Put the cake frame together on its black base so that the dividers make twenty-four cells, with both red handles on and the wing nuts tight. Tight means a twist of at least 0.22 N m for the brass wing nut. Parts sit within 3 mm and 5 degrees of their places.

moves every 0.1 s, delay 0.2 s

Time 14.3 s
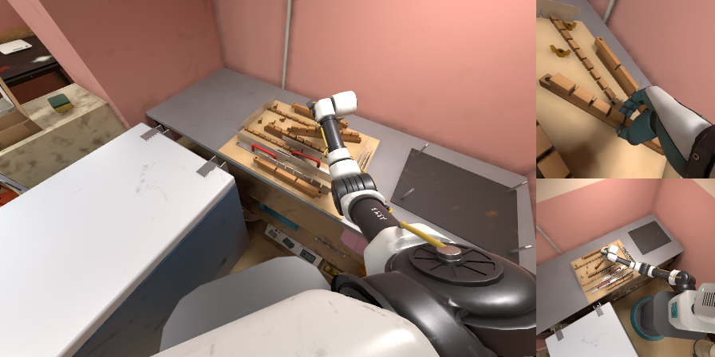C555 R561639414500600500519500598019t515530624i524564626m507564625r490540566l479539560e553603311 E481553

Rt500501500i500499500m500499500
Rt501512497i499495498m499496498r500500499l500500499
Rt502524492i498491496m499492496r500500497l500500497
Rt503529488i498487495m499488494
Rr500500497l501500497
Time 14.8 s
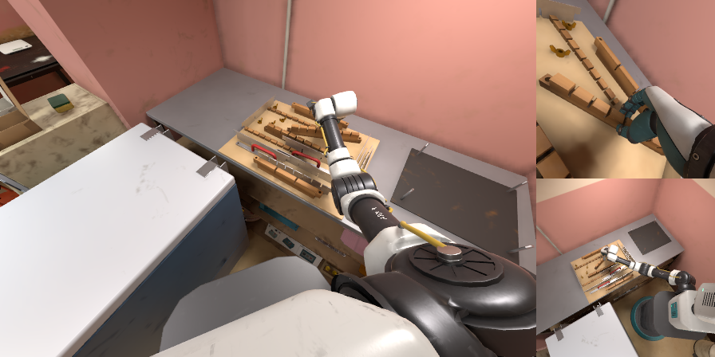C555 R561639415500600500519500598013t515532624i523560625m506560625r490540565l479539559e553603311 E481553

Ri498486495m499487494r500500497
Rl501501498
Rm500487494r500500497l500501498
hold
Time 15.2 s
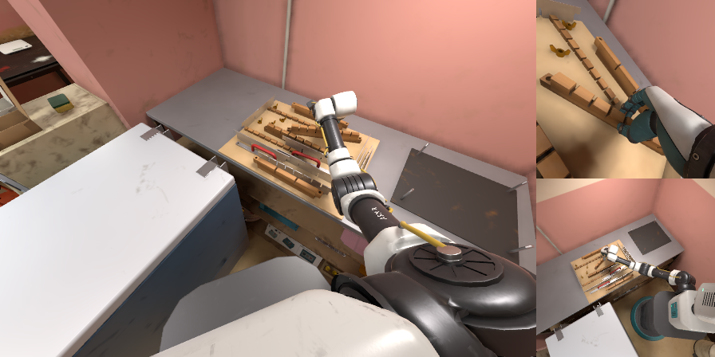C555 R561639415500600500519500598012t515534624i524560625m505560625r490540561l479540555e553603311 E481553

R499497498r500501497l500500498
R499492498
R499485499i497485494r500501498l500501498
R500478499
R500473499
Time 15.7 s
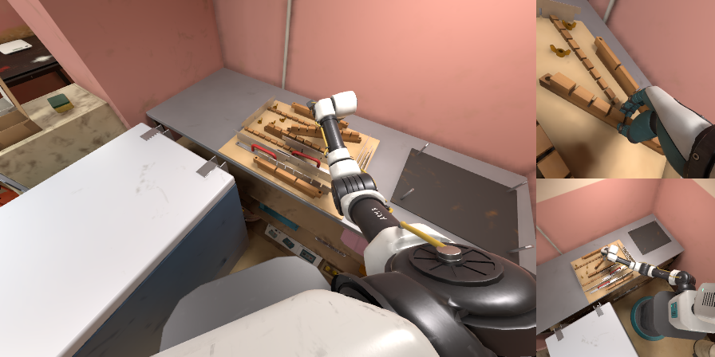C555 R561639414500600500519500598012t515534624i524560625m507561625r490541558l478540553e553603311 E481553

R500467498r500501499l500501499
R499462499
R499460499
R499462499r499502499
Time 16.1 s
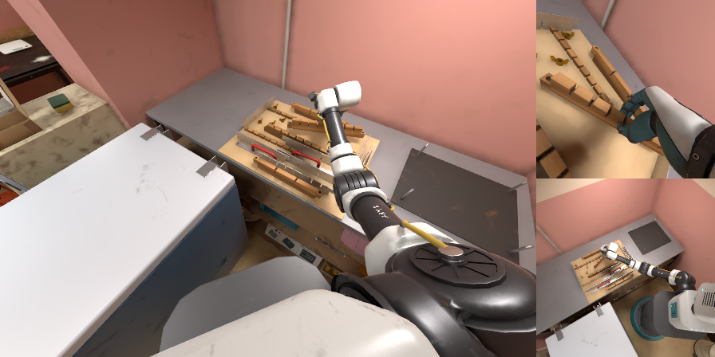C555 R561630414500600501519499598012t515534624i523560625m507560625r490541557l478542552e553601312 E481553

R500475498
R499489498
hold
hold
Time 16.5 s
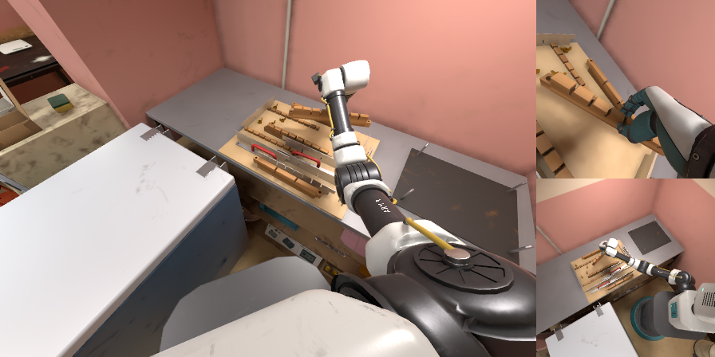C555 R561616415500600501519499598012t515534624i523560625m507560625r490543556l478542551e554597315 E481553

hold
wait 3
B498500496
B493499485
B485498469
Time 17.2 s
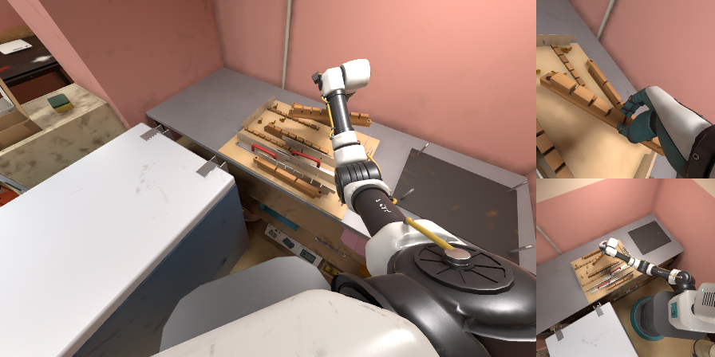C555 R561616414500600500519500598012t515534624i523560625m507560625r489543555l478542551e554597315 E481553

B476498453
B470498441
B466498432
B465498429
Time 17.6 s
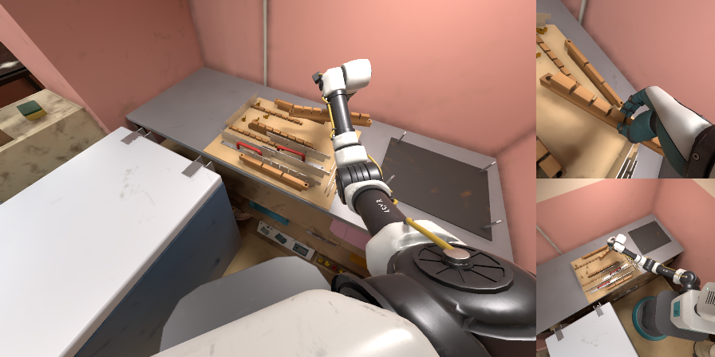C555 R562616413500600500519500598012t515534624i523560625m507560625r489543555l478542551e552597316 E481553

B466498430
B470498438
B474498446
B480498460
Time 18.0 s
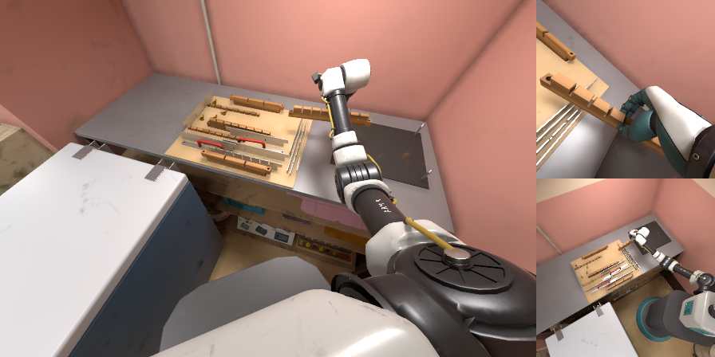C555 R561616414500600501519499598012t515534624i523560625m507560625r489543555l478542551e550597319 E481553

B489499477
hold
hold
hold
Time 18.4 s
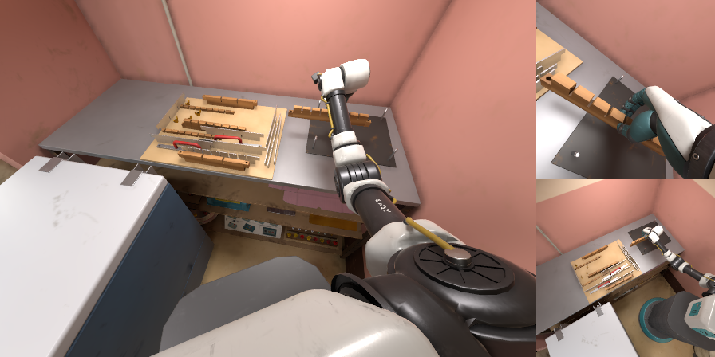C554 R560616415499600501519499598012t515534624i523560625m507560625r489543555l478542551e552597317 E481553

hold
hold
R501496496
hold
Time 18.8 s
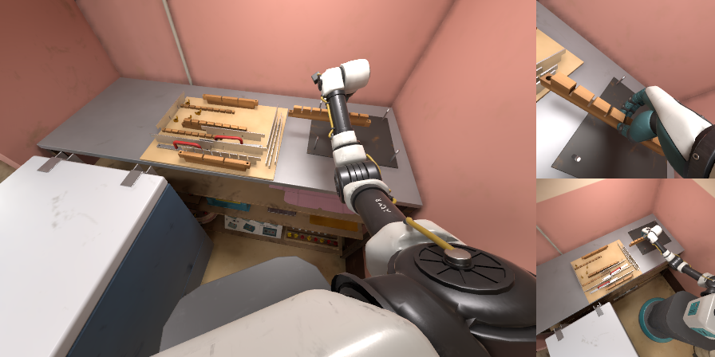C555 R561616414500600500519500598012t515534624i523560625m507560625r489543555l478542551e554597315 E481553

hold
hold
hold
R512497485
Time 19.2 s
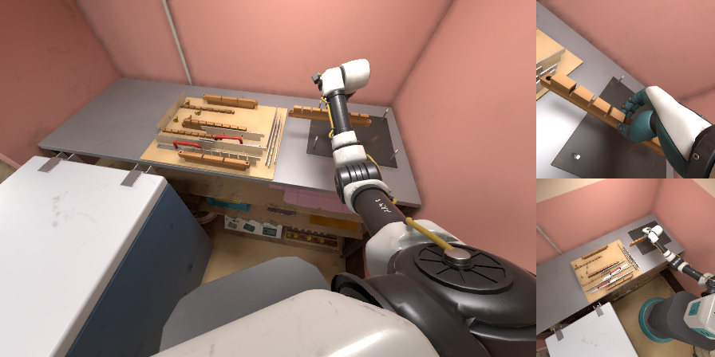C555 R561616414500600500519500598012t515534624i523560625m507560625r489543555l478542551e553597315 E481553

R525497472
R534497464501501500500
R533497465
R532497465
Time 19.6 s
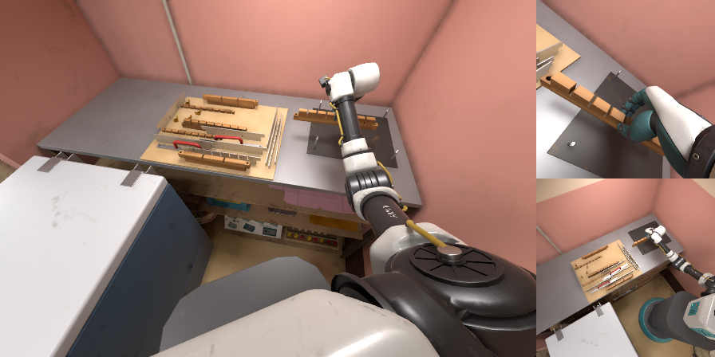C555 R568616408500600501519499598012t515534624i523560625m507560625r489543555l478542551e561600311 E481553

R531497466500500500500
R528498468
R525500471501500500500
R515499482
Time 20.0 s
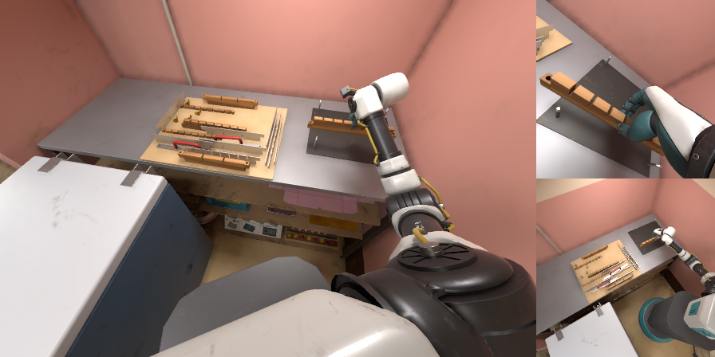C555 R580616394500600502520498598012t515534624i523560625m507560625r489543555l478542551e583601298 E481553

R505498492500500500500
Rt503526489m498486493
hold
hold
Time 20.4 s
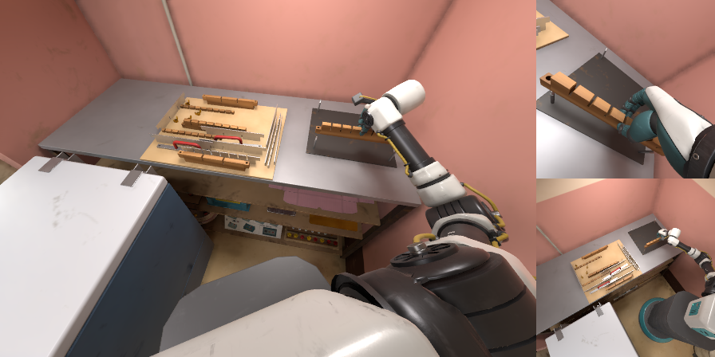C555 R585617389500600503519498598012t515534624i523560625m507560625r489543555l478542551e599593288 E481553

hold
hold
R500497499
hold
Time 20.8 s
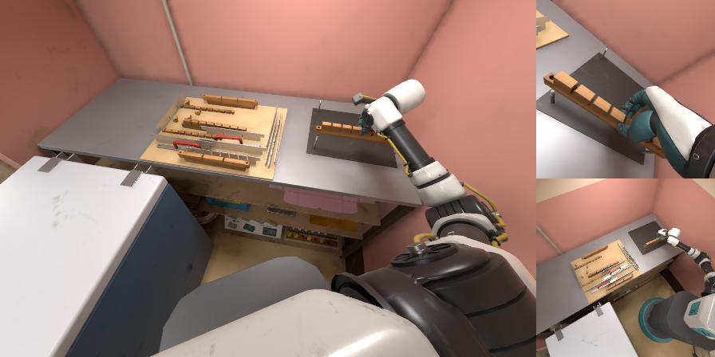C555 R586617389500600502520498598012t515533624i523560625m505560625r489543555l478542551e599593288 E481553

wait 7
Rt502526490m501487494
hold
hold
R499503499
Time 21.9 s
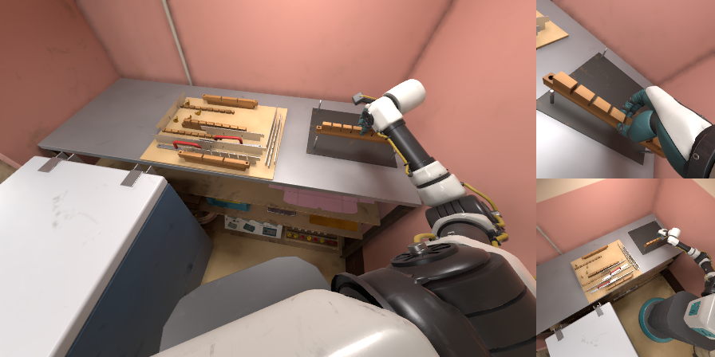C555 R586617389500600502520498598012t515533624i523560625m506560625r489543555l478542551e599593288 E481553

R500508498500499500500
R501511498500498501500
R501509498
R500505499t502527489i498486495
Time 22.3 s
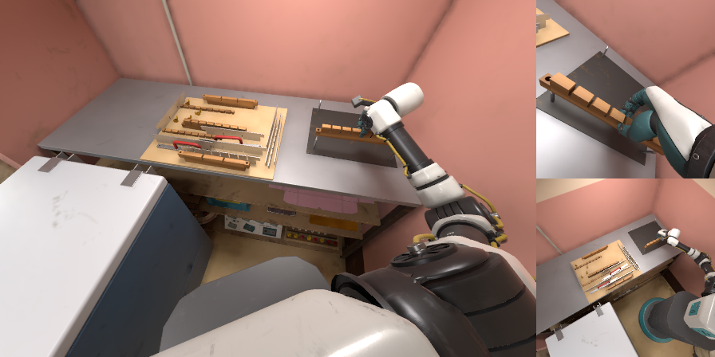C555 R586619388500600502519498598012t515533624i523560625m507560625r489543555l478542551e599593287 E481553

R499501499
hold
hold
hold
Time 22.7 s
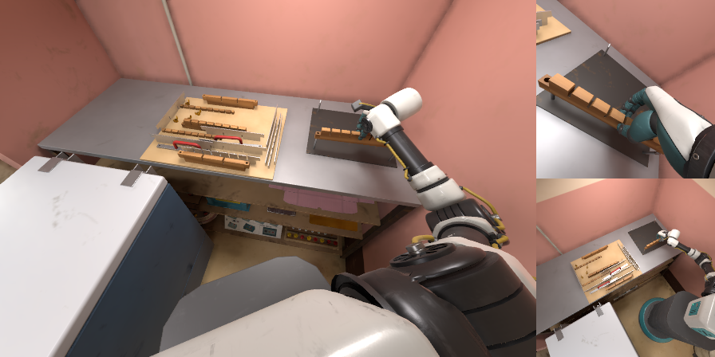C555 R586622388499600502518498598012t514533624i523560625m507560625r489543555l478542551e599594286 E481553

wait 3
R500497499499503500500
R500497499498505499500
R499498500499504499500
hold
hold
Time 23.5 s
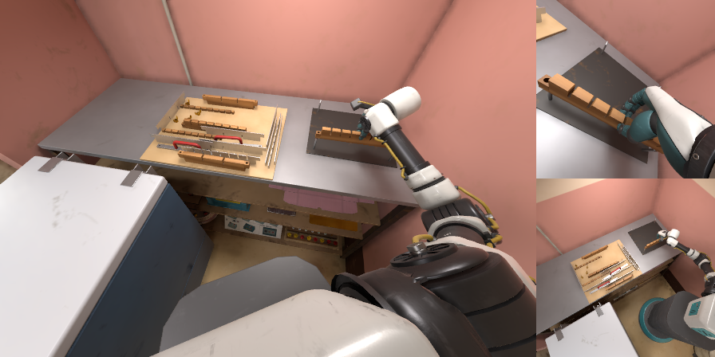C555 R587622388500600501522500598012t514533624i523560625m507560625r489543555l478542551e598595287 E481553

hold
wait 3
R498498500500501501500t504527489i498487495
R498499500
R498499499
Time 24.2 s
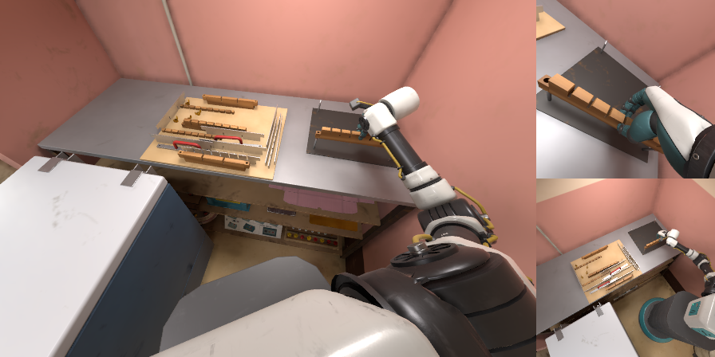C555 R587622389500600501523499597012t514533624i523560625m507560625r489543555l478542551e597596287 E481553

R498499498
R499499497
R500499496
R502499497
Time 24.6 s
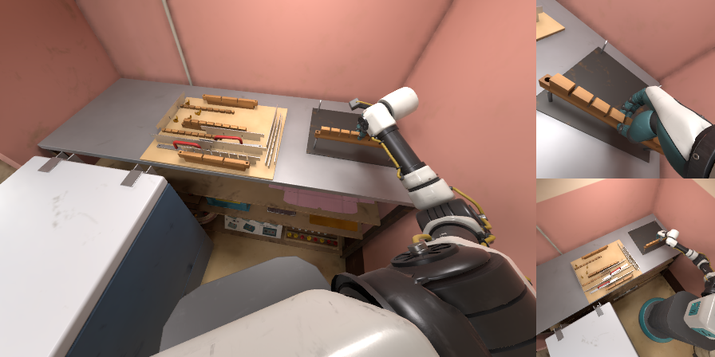C555 R586623389499600501523500597012t515533624i524560625m507560625r489543555l478542551e596596288 E481553

R502499499
R501499501
R499499502
R498500501
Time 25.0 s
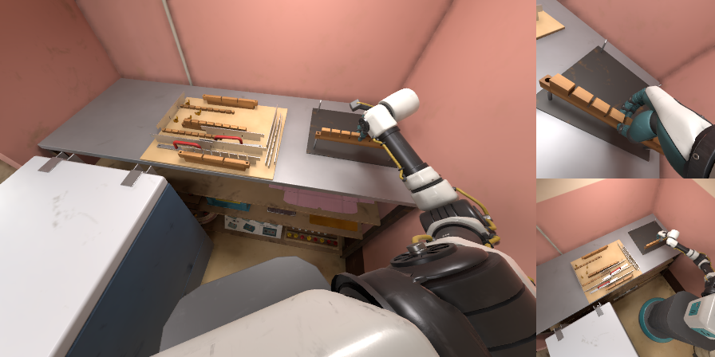C555 R587623388499600501524500597012t515533624i524560625m507560625r489543555l478542551e597596287 E481553

R498501499
R498500498
R499499498
hold
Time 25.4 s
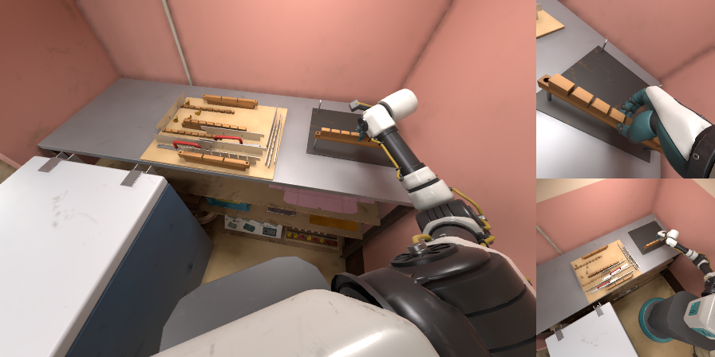C555 R586624389499600500523500597012t515533624i524560625m507560625r489543555l478542551e596597287 E481553

hold
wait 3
R499500500500500499500
R499502501
R498503500
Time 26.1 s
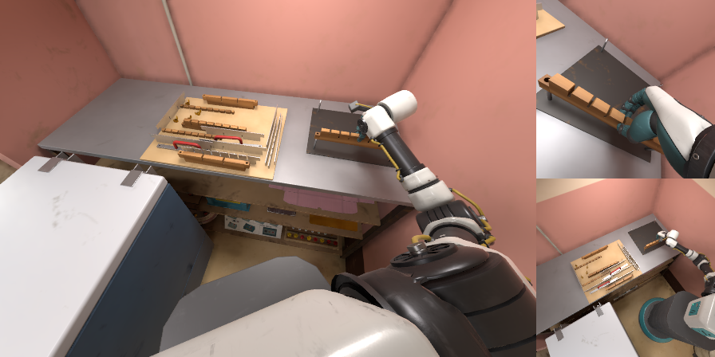C555 R586624388499600501523500597012t515533624i524560625m507560625r489543555l478542551e596597287 E481553

R497502498
R498501497
R499500497
R501499498
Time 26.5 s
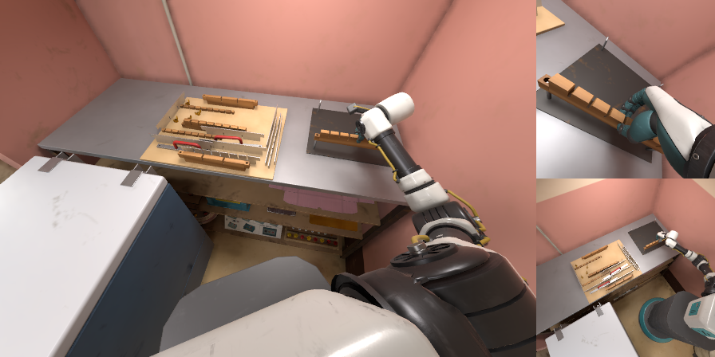C555 R586626389500600501523499597012t514533624i524560625m507560625r489543555l478542551e595598287 E481553

R502499499
R501499501
R499499502
R497499501
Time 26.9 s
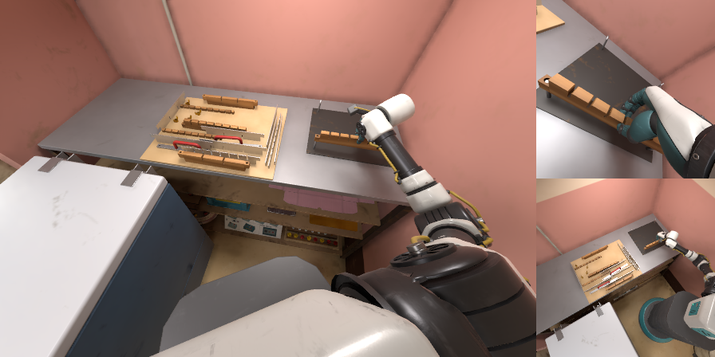C555 R587627388500600501523500597012t515533624i524560625m507560625r489543555l478542551e596598286 E481553

R497499499
R498500499
R499502498
Rt505527489m498486493
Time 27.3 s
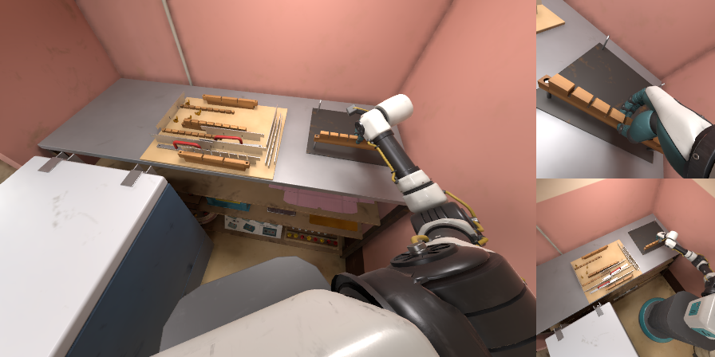C555 R586628389500600500523500597012t515533624i524560625m507560625r489543555l478542551e594599287 E481553

hold
hold
hold
hold
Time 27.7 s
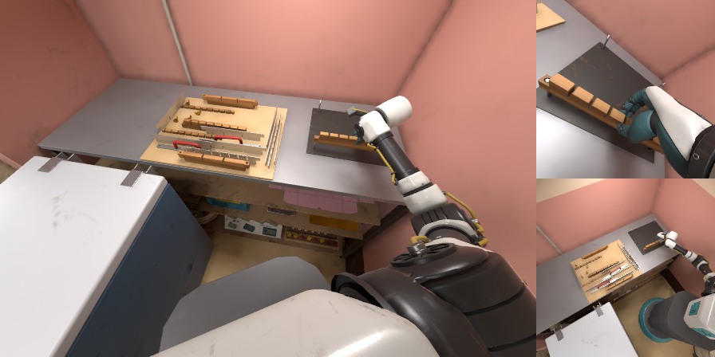C555 R586629389500600501523500597012t515533624i524560625m506560625r489543555l478542551e594599286 E481553

hold
R499501500
R499505501501499500500
R498508500
R497509498500500500500
R498511497
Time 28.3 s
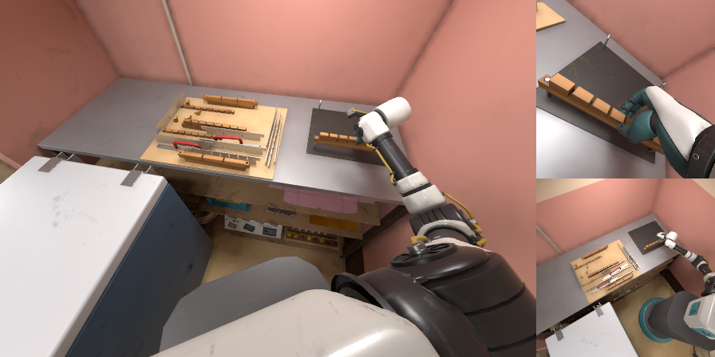C555 R586630389500600501523499597012t514533624i523559625m506560625r489543555l478542551e594600287 E481553

R499509497
R501509498
R502507499
R501507501
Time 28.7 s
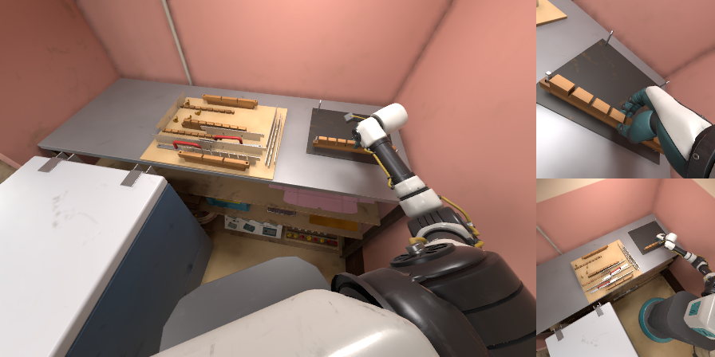C555 R586634388500600501522499597012t514533624i523560625m506560625r489543555l478542551e593602285 E481553

R499507501
R498507500
R498507499
R499504498
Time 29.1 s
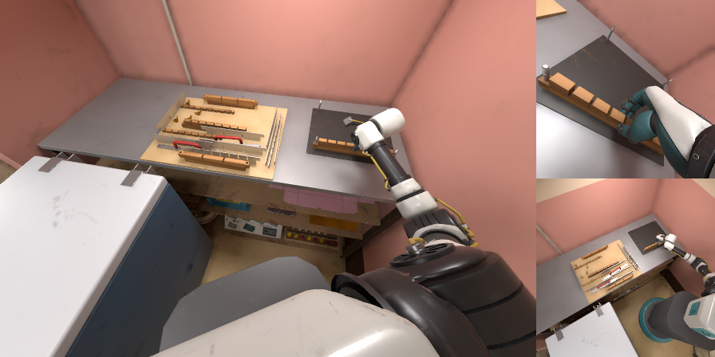C555 R587638389500600501522499597012t515533624i523560625m506560625r489543555l478542551e591604285 E481553

hold
hold
hold
hold
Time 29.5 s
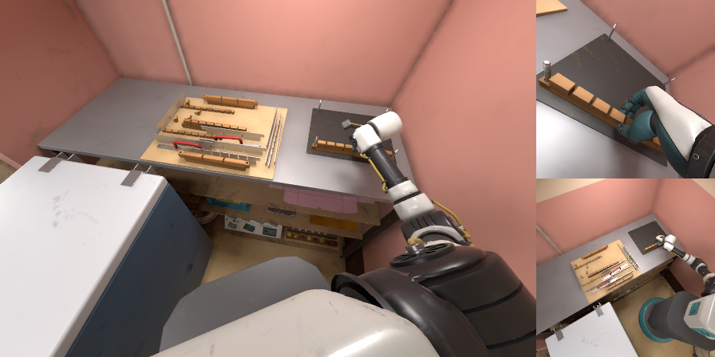C555 R586640389500600501522499597012t515533624i523560625m506560625r489543555l478542551e591605285 E481553

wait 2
R499500499t503514496i499493498m500493497
Rt499500500i500499500m500499500
Rt500498500i500502500m500502500
Rt500496500i500504500m500504500
Rt501495500i500506500m500506500r500499502l500499501
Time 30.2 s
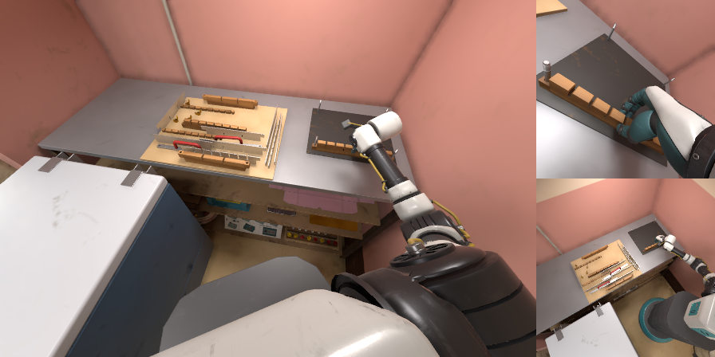C555 R586640389500600501523499597015t514531625i524560626m506561625r489543555l478542551e591605285 E481553

Rm500505500r501496503l501498505
Rt500498500m500502500r500499505l501499503
Rr500499503l501499505
R499495499r500500506l501499504
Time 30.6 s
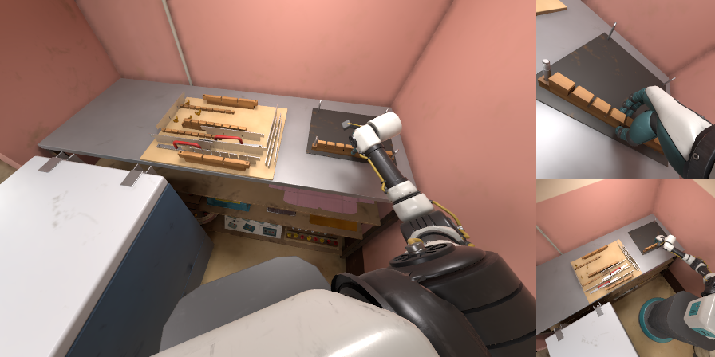C555 R586641389500600501523499597026t515526625i524566626m506567625r490541558l478540554e590605285 E481553

R499489499t500501500
R499481499r500500504l500499502
R499475499
R499468499l500500501
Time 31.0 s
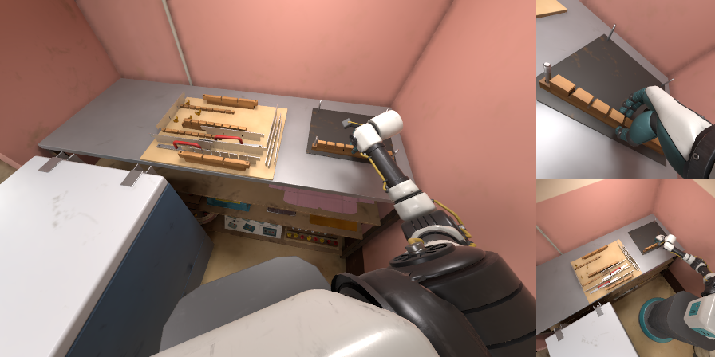C555 R586638389500600501523499597025t515527625i524567626m506566625r490540564l479539558e591604285 E481553

R500463499
R500467500
R499481499
hold
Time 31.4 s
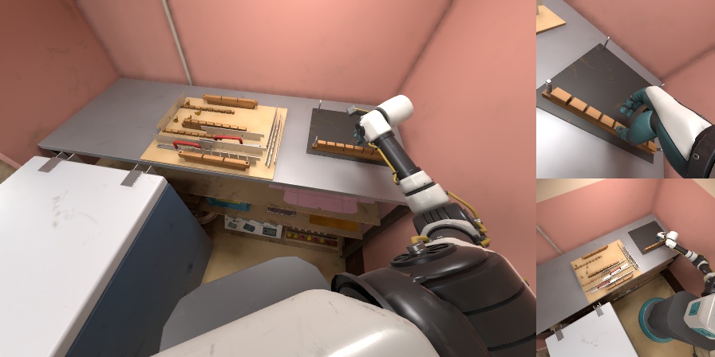C555 R586626389500600501523499597025t515527625i524567626m506566625r490540566l478539560e595599286 E481553

hold
hold
B501501503
B504505513
B509510528
